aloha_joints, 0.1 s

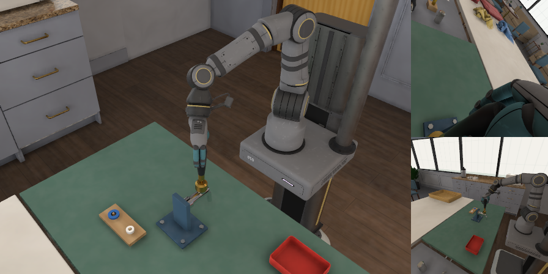R joints -23 -4 -38 114 34 51 -71, 443 -11 219, -1 0 -100, 78 63 -1, 21, tips 13 23 104, 20 57 105, 6 56 105. Torso joints 503. Base. Camera 943 516 899, -54 -55 -64, -72 70 0
[-0.409, -0.067, -0.658, 1.986, 0.600, 0.899, -1.238, 0.26, 0.013, 0.023, 0.104, 0.020, 0.057, 0.105, 0.006, 0.056, 0.105, 0.503, 0.000, 0.000, 0.000]

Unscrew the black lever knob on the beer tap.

[-0.324, 0.216, -0.708, 1.725, 0.800, 1.392, -1.864, 0.07, 0.013, 0.038, 0.100, 0.019, 0.049, 0.103, 0.005, 0.047, 0.102, 0.503, 0.000, 0.000, 0.000]
